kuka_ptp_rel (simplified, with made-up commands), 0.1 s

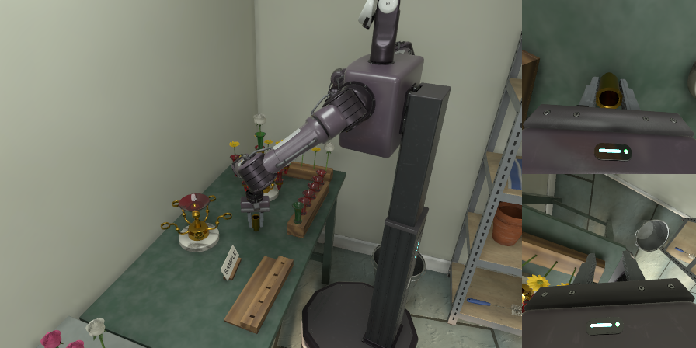R joints 102 84 -126 103 -66 -4 -20, 374 -447 190, 0 0 -100, -78 -62 0, 44. L joints 47 43 -82 87 -64 -28 69, 410 207 40, 0 0 -100, 82 57 0, 33. Torso joints 851. Base. Camera -299 1187 984, 49 -71 -51, -83 -56 -3

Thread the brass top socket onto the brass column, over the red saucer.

L: PTP_REL {A1 1.09, A2 1.14, A3 1.86, A4 1.13, A5 -2.93, A6 0.80, A7 3.85}
L: GRIP(24.6)
